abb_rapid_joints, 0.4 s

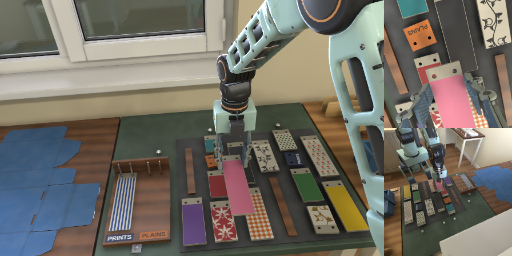R joints -3 30 -6 106 4 44 15, 509 -16 106, 0 0 -100, -34 -94 0, 55. Torso joints 302. Camera -15 299 703, 73 -28 -62, -40 -91 -5
MoveAbsJ [-2.5,29.9,-5.5,105.7,3.8,44.3,14.9], vmax, fine, tool0;
g_MoveTo 54.8;
Set_torso [302.1];

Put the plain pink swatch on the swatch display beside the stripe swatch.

MoveAbsJ [-10.7,36.3,-4.6,94.4,3.8,49.0,24.5], vmax, fine, tool0;
g_MoveTo 45.9;
